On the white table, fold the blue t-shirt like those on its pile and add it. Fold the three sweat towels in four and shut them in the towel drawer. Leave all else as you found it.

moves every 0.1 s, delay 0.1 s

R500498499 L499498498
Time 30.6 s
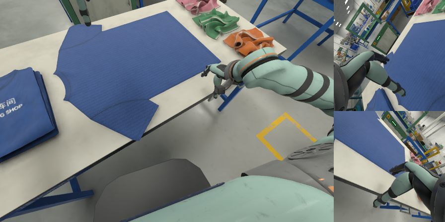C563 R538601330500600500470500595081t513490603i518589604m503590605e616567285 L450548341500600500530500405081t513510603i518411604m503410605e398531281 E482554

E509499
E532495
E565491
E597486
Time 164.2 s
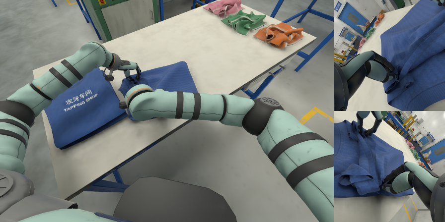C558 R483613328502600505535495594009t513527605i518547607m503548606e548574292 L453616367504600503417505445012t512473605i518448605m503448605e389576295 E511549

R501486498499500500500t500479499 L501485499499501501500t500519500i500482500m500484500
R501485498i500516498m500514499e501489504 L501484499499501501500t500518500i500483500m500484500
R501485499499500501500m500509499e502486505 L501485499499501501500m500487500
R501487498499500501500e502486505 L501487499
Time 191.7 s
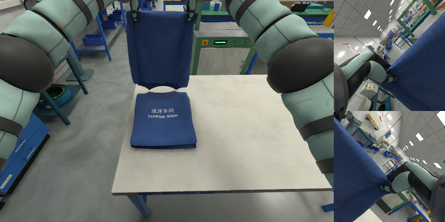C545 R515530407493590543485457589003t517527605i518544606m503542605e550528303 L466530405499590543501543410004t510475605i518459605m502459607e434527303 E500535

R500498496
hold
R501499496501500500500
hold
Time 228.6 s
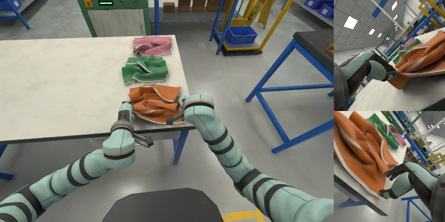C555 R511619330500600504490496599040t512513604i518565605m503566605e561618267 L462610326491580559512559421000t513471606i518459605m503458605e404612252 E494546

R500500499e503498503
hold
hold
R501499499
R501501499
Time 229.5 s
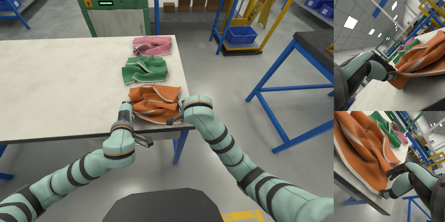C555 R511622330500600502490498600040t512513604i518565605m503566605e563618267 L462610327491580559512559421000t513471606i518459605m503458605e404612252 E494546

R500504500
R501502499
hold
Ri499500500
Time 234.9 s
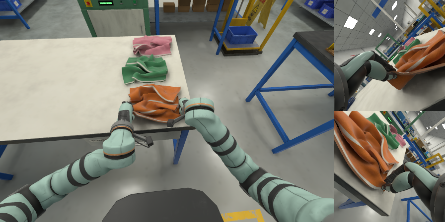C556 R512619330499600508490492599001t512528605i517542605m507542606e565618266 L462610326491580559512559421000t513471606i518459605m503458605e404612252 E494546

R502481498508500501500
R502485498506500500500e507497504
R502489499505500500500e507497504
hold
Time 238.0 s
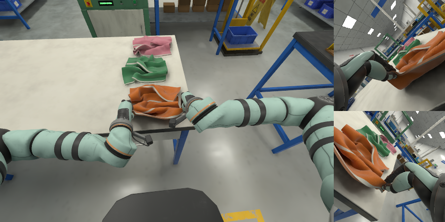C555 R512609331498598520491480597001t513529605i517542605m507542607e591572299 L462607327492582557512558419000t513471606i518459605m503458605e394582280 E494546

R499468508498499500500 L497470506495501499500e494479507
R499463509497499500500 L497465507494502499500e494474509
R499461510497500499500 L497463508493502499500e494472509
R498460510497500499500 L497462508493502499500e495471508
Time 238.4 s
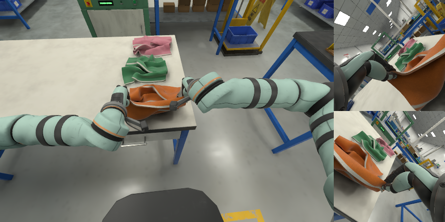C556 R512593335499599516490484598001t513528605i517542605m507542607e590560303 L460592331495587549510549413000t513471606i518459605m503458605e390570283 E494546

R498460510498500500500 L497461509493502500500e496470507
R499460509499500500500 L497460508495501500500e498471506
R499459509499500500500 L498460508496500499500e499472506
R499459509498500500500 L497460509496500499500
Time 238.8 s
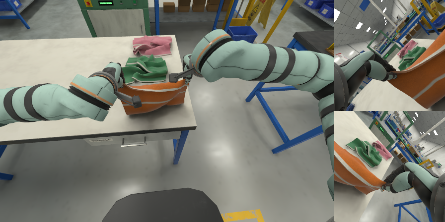C555 R511578340499599513490487599001t513528605i516542605m507542607e589551305 L459578334496591542509542410000t513471606i518459605m503458605e390560285 E494546

R498460509e493472503 L497460509497500500500
R498460509499500500500e492473502 L498459509497500500500
R498460509499500500500e493476501 L498459508497500500500
R498459508499500500500e492478501 L498459508497500500500
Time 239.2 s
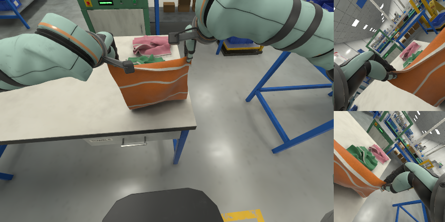C556 R511558345499599510490490599001t513528605i516542605m507542607e585536306 L458558339496593536509536407000t513471606i518459605m503458605e390545288 E494546

R498459507e488480502 L498459508497500499500
R498460507499500500500 L498459507498500499500
R498460506 L498459506498500500500
R499459505501500500500 L498459505
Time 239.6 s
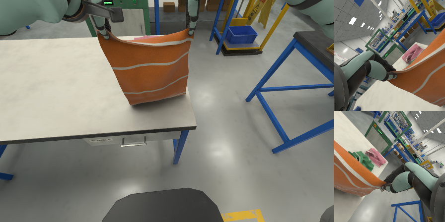C556 R510542348499600508490492599001t512528605i516542605m507542607e582528306 L457542342497595532509532406000t513471606i518459605m503458605e392536288 E494546

R499460504502500500500 L499459504
R499460503503500500500 L499459503e512482503
R498459503503500500500 L498459503e512484503
R498459504503500500500 L498460504
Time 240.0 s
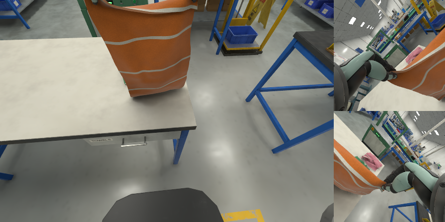C556 R509525350499599511490489599001t513528605i516542605m507542607e577518305 L456525345497595531509531405000t513471606i518459605m503458605e396526289 E494546

R498460503503500501500 L499460503
R499459502503500501500e482485499 L499459502
R499460502503500500500 L499460501
R499464501503500500500 L499463501
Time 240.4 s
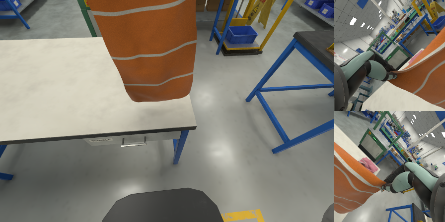C556 R508507353498599514490486599001t512528605i516542605m507542607e571510304 L456507347497595531509531405000t513471606i518459605m503458605e401517289 E494546

R499469500 L499468501
R499476500502500500500 L500476500
R500484500 L500484499
R500492499 L500492499
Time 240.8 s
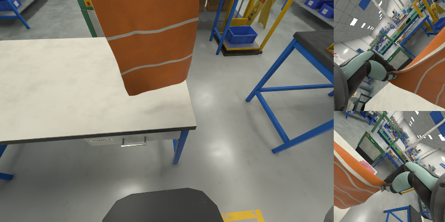C556 R508494354499599516490483598001t512528605i516542605m507542607e564503302 L455495348497595531509531405000t513471606i518459605m503458605e408508288 E494546

hold
hold
hold
hold
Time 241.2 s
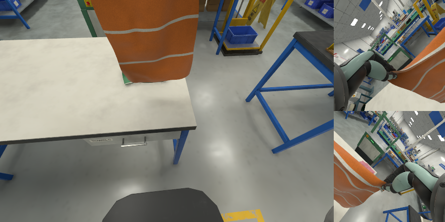C556 R508494354499599517490483598001t512528605i516542605m507542607e563502301 L455494348497595531509532406000t513471606i518459605m503458605e408508288 E494546

hold
R500499497 L500498497
hold
hold
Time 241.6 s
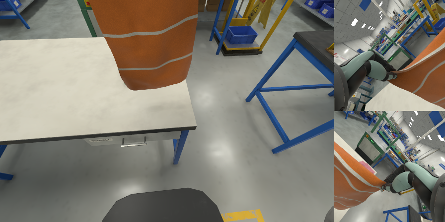C556 R508494353499599517490483598001t512529605i516542605m507542607e564502301 L455494347497595532509532406000t513471606i518459605m503458605e407508287 E494546

hold
E500499
E504488
E512465
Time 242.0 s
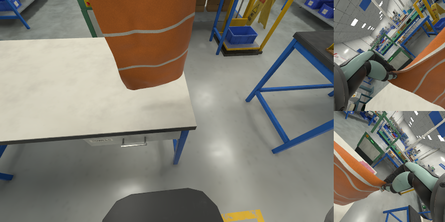C555 R508494353499599517490483598001t512528605i516542605m507542607e564503301 L455494347497595532509532406000t513471606i518459605m503458605e407508287 E494546

R501498498 E519442
E522434
E517448
hold
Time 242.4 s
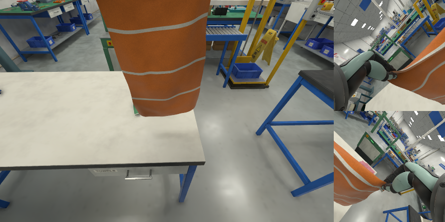C542 R517498349500599517498483599001t512528605i516542605m507542607e569506292 L464498347499595532502532405000t513471606i518459605m503458605e412512291 E499532

hold
hold
hold
hold
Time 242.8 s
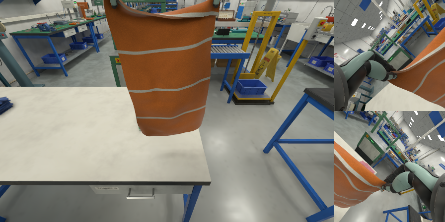C538 R520499347500599517500483599001t512529605i516542605m507542607e570507290 L467499347500595532500532405000t513471606i518459605m503458605e413513292 E500529

hold
hold
hold
hold
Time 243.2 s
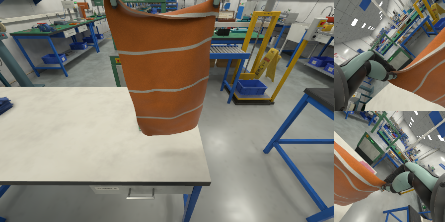C538 R520499347500599517500483599001t512528605i516542605m507542607e570507290 L467499347500595532500532405000t513471606i518459605m503458605e413513292 E500529

hold
hold
hold
hold
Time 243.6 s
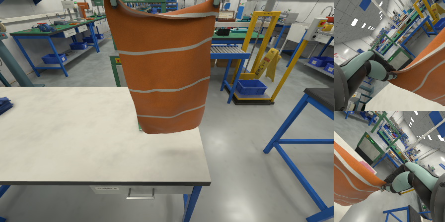C538 R520499347500599517500483599001t512528605i516542605m507542607e570507290 L467499347500595532500532405000t513471606i518459605m503458605e413513292 E500529

hold
hold
hold
hold
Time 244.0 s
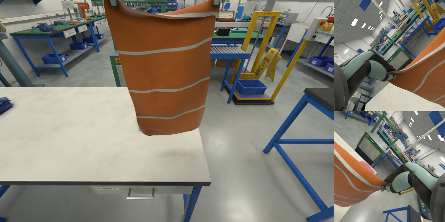C538 R520499347500599517500483599001t512529605i516542605m507542607e570507290 L467499347500595532500532405000t513471606i518459605m503458605e413513292 E500529

B500502500
B500507500
B500514500
B499521500
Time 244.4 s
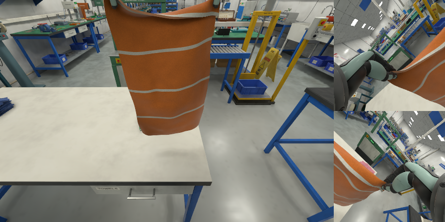C538 R520499347500599517500483599001t512528605i516542605m507542607e569507290 L467499347500595532500532405000t513471606i518459605m503458605e412513292 E500529

B499528500
B500534500
B500540500
B499546500
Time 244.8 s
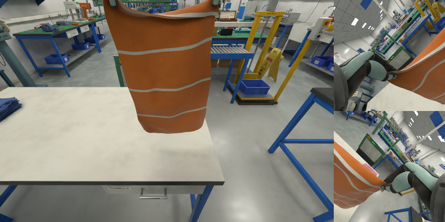C538 R520499347500599517500483599001t512528605i516542605m507542607e572507290 L466499347500595532500532405000t513471606i518459605m503458605e415513292 E500529

B499551500
B499555500
B499560500
B499564500
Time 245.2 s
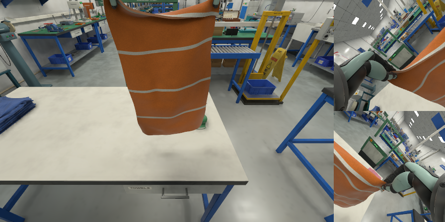C538 R520499347500599517500483599001t512528605i516542605m507542607e573507290 L467499347500595532500532405000t513471606i518459605m503458605e416513292 E500529

B499566500
B499568501
B499569501
B499570500
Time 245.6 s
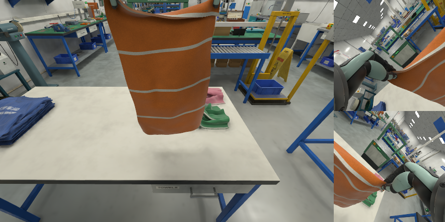C538 R520499347500599517500483599001t512528605i516542605m507542607e574507290 L467499347500595532500532405000t513471606i518459605m503458605e417513292 E500529

B499570500
B499569500
B499568500
B499567500
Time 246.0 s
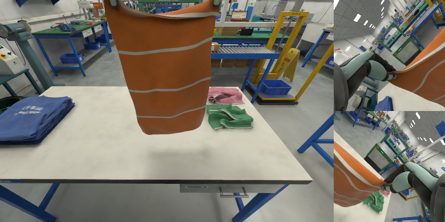C538 R520499347500599517500483599001t512528605i516542605m507542607e570507290 L467499347500595532500532405000t513471606i518459605m503458605e413513292 E500529

B499563500
B499559500
B499555500
B499551500
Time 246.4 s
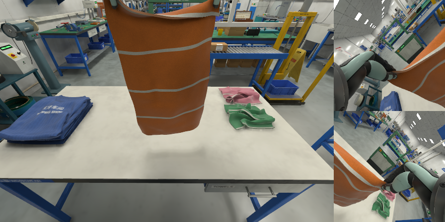C538 R520499347501599517500483599001t512528605i516542605m507542607e574507290 L467499347500595532500532405000t513471606i518459605m503458605e417513292 E500529

B499545500
B499540500
L503498498 B500534500
B500528500
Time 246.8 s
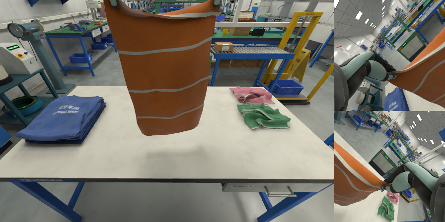C538 R520499347501599517500483599001t512528605i516542605m507542607e573507290 L467499347500595532500532405000t513471606i518459605m503458605e416513292 E500529

R503499499 B500521500
B500514500
B500507500
hold
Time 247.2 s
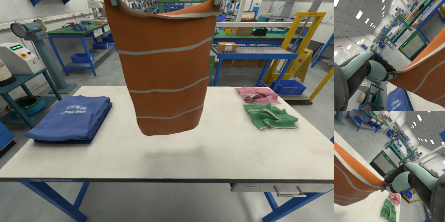C538 R520499347501599517500483599001t512529605i516542605m507542607e572507290 L467499347500595532500532405000t513471606i518459605m503458605e415513292 E500529

hold
hold
hold
hold
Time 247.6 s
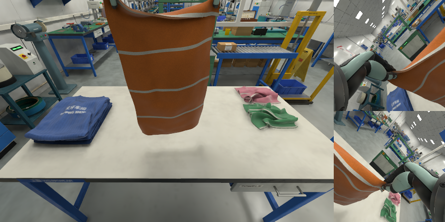C538 R520499347500599517500483599001t512529605i516542605m507542607e570507290 L467499347500595532500532405000t513471606i518459605m503458605e413513292 E500529

hold
R501499491 L501499491499500500500
R503499482499500500500 L503499483
R505500474 L504498475498500500500
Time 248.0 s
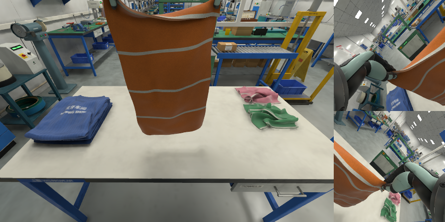C538 R520499345500599517500483599001t512529605i516542605m507542607e571507289 L467499344500595531500531405000t513471606i518459605m503458605e413512291 E500529

R505502468498500500500 L504498469496500500500
R504505464497500500500 L503500466495500500500
R504508463497500500500 L503502465495500500500
R504510465496500500500 L503504466495500500500
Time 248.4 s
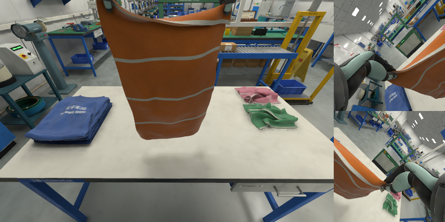C538 R522502331500599515500485599001t513528605i516542605m507542607e579504284 L468500331500597526500526403000t513471606i518459605m503458605e409507286 E500529

R503512467496500500500 L503504468495500500500
R502514469496500500500e513499490 L502505470494500500500e495491489
R501515470496500500500e511500492 L501507471494500500500e494493491
R500518471495501500500e511499491 L500512472495500500500e492495490
